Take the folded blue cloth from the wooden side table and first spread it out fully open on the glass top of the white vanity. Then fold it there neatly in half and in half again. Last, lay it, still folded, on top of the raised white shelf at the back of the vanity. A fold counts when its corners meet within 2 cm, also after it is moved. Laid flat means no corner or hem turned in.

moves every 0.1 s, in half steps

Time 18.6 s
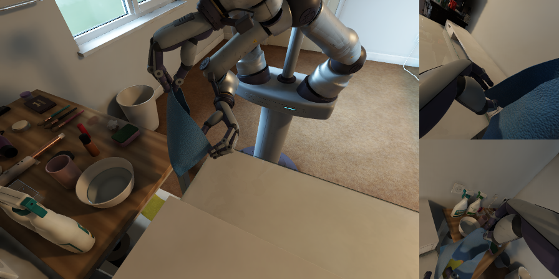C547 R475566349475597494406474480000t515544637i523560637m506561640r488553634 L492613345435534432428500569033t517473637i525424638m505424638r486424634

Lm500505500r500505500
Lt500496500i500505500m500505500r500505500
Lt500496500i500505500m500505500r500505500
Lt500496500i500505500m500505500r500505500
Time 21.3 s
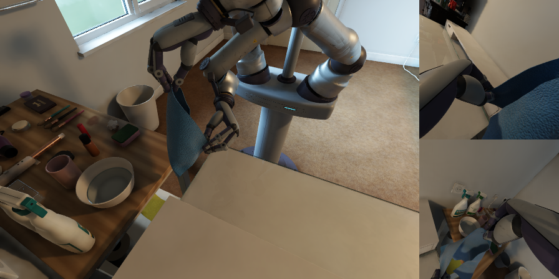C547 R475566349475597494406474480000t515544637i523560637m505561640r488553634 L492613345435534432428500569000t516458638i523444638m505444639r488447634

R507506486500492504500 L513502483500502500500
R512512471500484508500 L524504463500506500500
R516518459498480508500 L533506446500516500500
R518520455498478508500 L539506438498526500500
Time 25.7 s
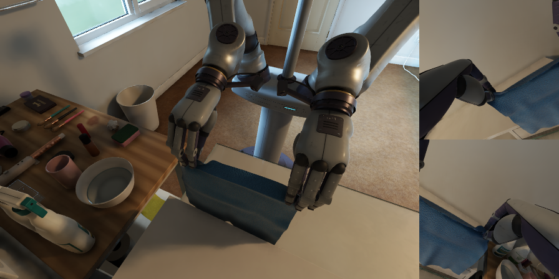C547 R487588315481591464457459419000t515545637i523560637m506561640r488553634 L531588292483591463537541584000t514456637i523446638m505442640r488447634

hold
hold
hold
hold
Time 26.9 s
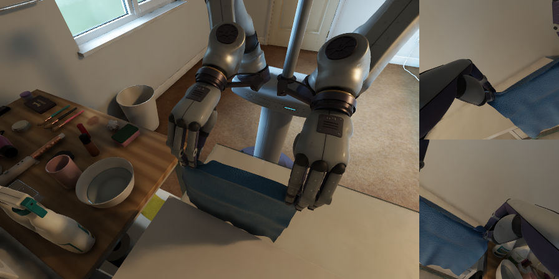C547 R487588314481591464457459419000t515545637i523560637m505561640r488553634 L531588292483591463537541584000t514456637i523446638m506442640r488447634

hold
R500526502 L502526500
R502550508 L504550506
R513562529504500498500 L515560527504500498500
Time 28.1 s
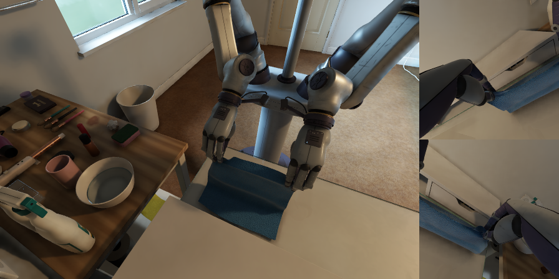C547 R502624345490598480454478414000t515545637i523560637m505561640r488553634 L546624322491598480540522589000t514456637i523446638m506442640r488447634

R529580560514500493500 L531580560514500493500
R529578558514500493500 L529580558514500495500
R531580560514500493500 L529580560514500495500
R531578558514500493500 L529578558514500493500
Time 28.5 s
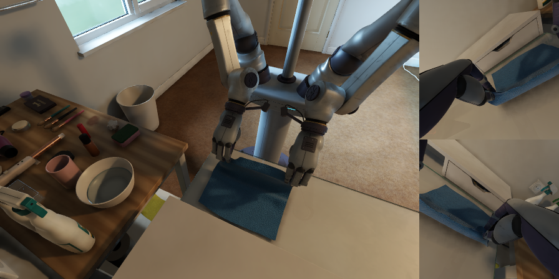C547 R509642358495599491453489412000t515545637i523560637m506561640r488553634 L553641336495599490540511591000t514456637i523446638m505442640r488447634

R527574555514500493500 L527572553514500493500
R522560545514500493500 L524560545514500493500
R516542533512500495500 L516542535512500495500
R511522521508500496500 L511522519
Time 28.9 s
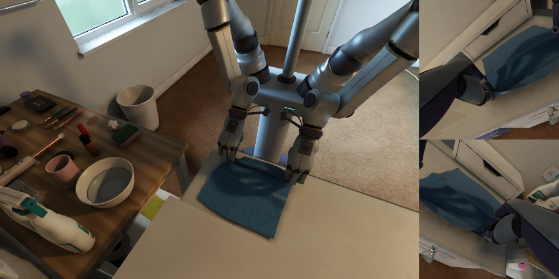C547 R513653368499600500453499412000t515545637i523560637m505561640r488553634 L558653345499600500540501592000t514456637i523446638m506442640r488447634

R504506506 L504506504502500498500
L500500500
hold
hold
R507494512506500496500 L507494512506500496500
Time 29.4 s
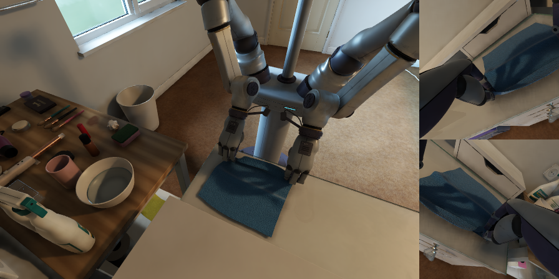C547 R513654368500600500453500412000t515545637i523560637m505561640r488553634 L558653345500600500540500592000t514456637i523446638m506442640r488447634

R515488529510500495500 L515488527512500495500
R518490537512498493500 L518490537514500493500
R520498539516500491500 L520498539516500493500
R518504537516500493500 L518504535514500493500
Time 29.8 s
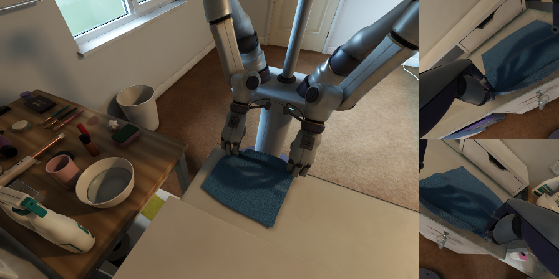C547 R517652376505599510453511412000t515545637i523560637m505561640r488553634 L562651353504599510540489591000t514456637i523446638m506442640r488447634

R515506529512500495500 L517508529512500495500
R507506516 L509506516
L504504506502500498500
L500500500
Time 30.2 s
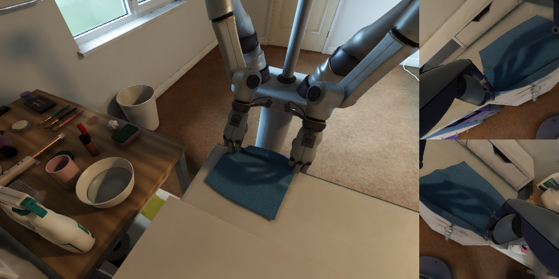C547 R519653380508599515454517413000t515545637i523560637m505561640r488553634 L564653357507599516540483590000t514456637i523446638m506442640r488447634

hold
hold
Rt505532485r500501500 Lt506468486i499518492
Rt503520491i499493496m500494495r499507500 Lt505480491i499507496m500505495r499493501
Rt502496498i501509500m500510499r498520502 Lt503503498i501487501m500492497r499484501
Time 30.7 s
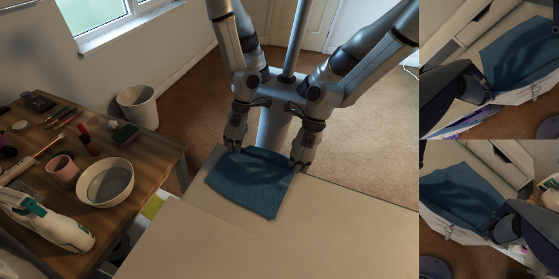C547 R519653380508599515454517413000t515545637i523560637m506561639r488555634 L564652357507599516540483590000t514456637i523445638m506442640r488445634

Rt501479500i501515500m500516499r498522501 Lt503520500i502478501m500480499r497472502
Rt501475501i502519501m500513499r498519499 Lt503524501i502480500m500483499r498483499
Rt500481501m500511500 Lt500519501i501485499m500487500
Rt500493500m500506500 Lt500507500i501493499m500494500r500496498
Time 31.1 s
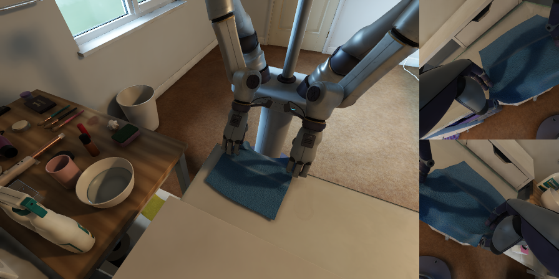C547 R519653380508599515454517413038t517523637i525579638m505577638r486580634 L564652357507599516540483590038t517476637i525422638m506422638r486422634

Rt500499500i500501500 Li500497500m500497500
hold
hold
hold
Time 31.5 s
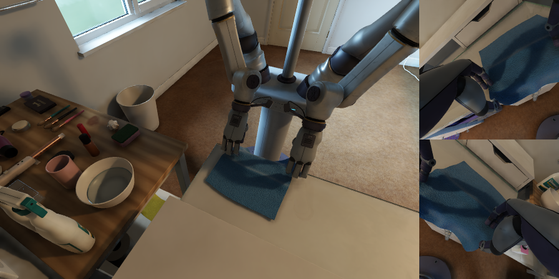C547 R519653380508599515454517413042t517522637i525581638m505581638r486581634 L564652357507599516540483590042t517478637i525419638m506419638r485418634

hold
hold
hold
hold
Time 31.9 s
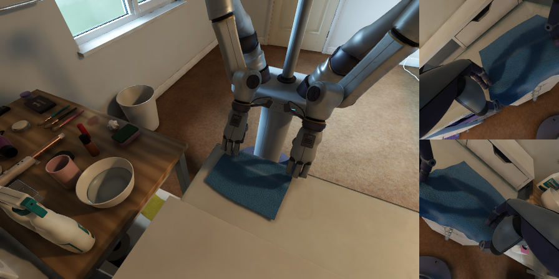C547 R519653380508599515454517413042t517522637i525581638m506581638r486581634 L564652357507599516540483590042t517478637i525419638m505419638r485418634

hold
hold
hold
R500500502 L502500502
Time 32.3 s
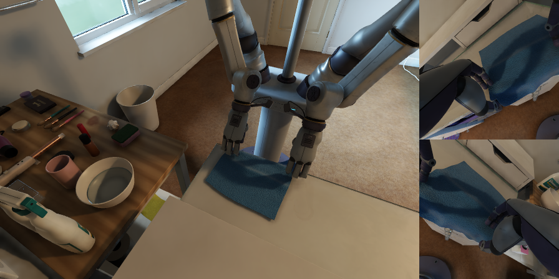C547 R519653380508599515454517413042t517522637i525581638m505581638r486581634 L564652357507599516540483590042t517478637i525419638m506419638r485418634

R499500518504500498500 L511500515504500498500
R500496530506500496500 L517496523508500496500
R499474520504500496500 L511472513
R494450498500500500500 L498448492500500500500
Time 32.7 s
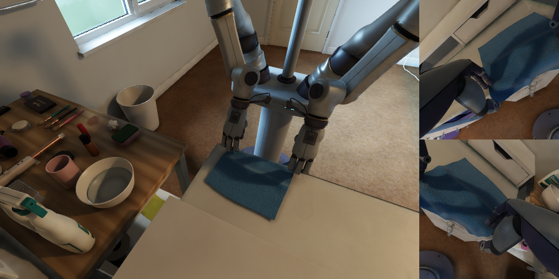C547 R519651384510598518454521414042t517522637i525581638m506581638r486581634 L567650360508598519539479590042t517478637i525419638m505419638r485418634

R484442465492500504500 L482442463492500504500
R471446440486500507500 L467448438484500507500
R462452428483500511500 L462452428480500509500
R462454426481500511500 L464454428482500509500
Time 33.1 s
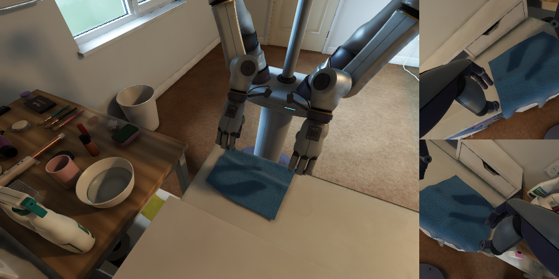C547 R513639373505599509453511412042t517522637i525581638m506581638r486581634 L560638348504600509540490591042t517478637i525419638m505419638r485418634

R467462434484500509500 L469462436484500507500
R476474453488500505500 L476474455488500505500
R487486473494500504500 L485486475
hold
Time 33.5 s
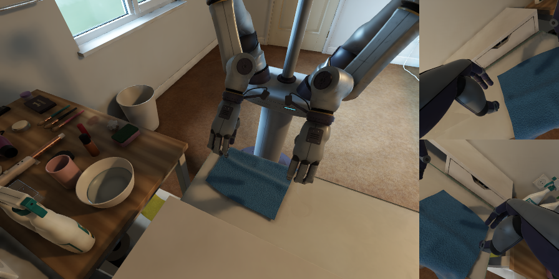C547 R508633362500600501453501412042t517522637i525581638m506581638r486581634 L555632338500600501540499591042t517478637i525419638m506419638r485418634

R500498500 L500498500498500500500
hold
L500500500
hold
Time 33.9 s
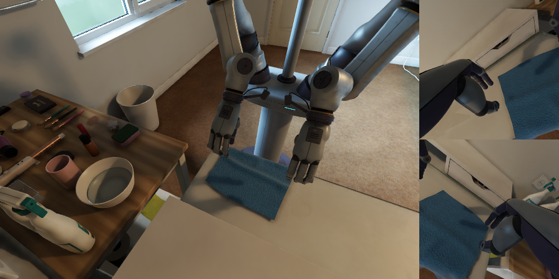C547 R508633362500600500453500412042t517522637i525581638m506581638r486581634 L555632338500600500540500591042t517478637i525419638m506419638r485418634

hold
hold
hold
hold
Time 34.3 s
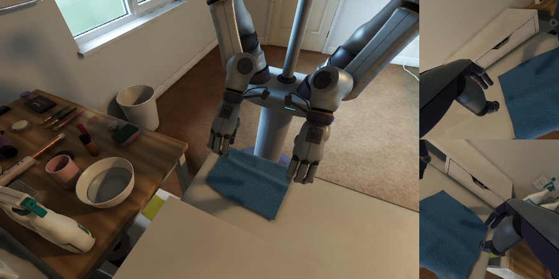C547 R508633362500600500453500412042t517522637i525581638m506581638r486581634 L555632338500600500540500591042t517478637i525419638m505419638r485418634

hold
hold
hold
R490522494498504500500 L485520487500506500500
R479544487498512500500 L467540472500512500500
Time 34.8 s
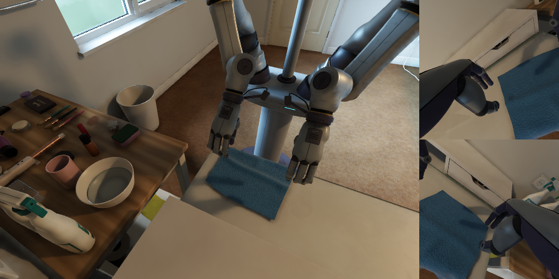C547 R507634361500600500452500412042t517522637i525581638m505581638r486581634 L554634336500600500542500591042t517478637i525419638m506419638r485418634

R471564481498518502500 L454560462498518502500
R471572481498518502500 L450566459498520502500
R479570485498512500500 L460568468498514502500
R488556493498506500500 L475560481498508502500
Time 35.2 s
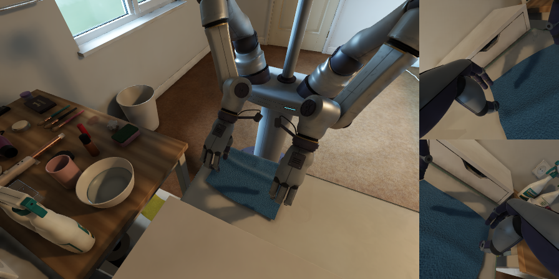C547 R501649357499600499442499418042t517522637i525581638m506581638r486581634 L544647329499600499553501585042t517478637i525419638m506419638r485418634

R494544496 L489552489
R498536500 L496540498500502500500
R500520500 L500520500
R498506496 L500506496
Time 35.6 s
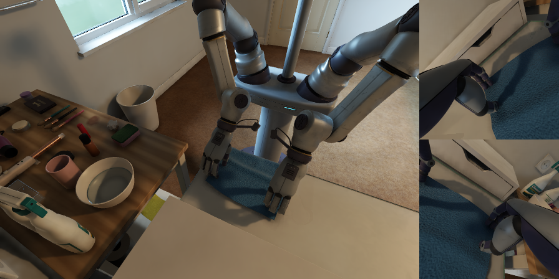C547 R501656357499600498442498419042t517522637i525580638m505581638r486581634 L543656328499600499555501584042t517478637i525419638m506419638r485418634

R491504480500496500500 L495500484500496502500
R484504459500492500500 L492500470500492500500
R481504449500492500500 L488500463500490500500
R479504447500490502500 L488498461500490500500
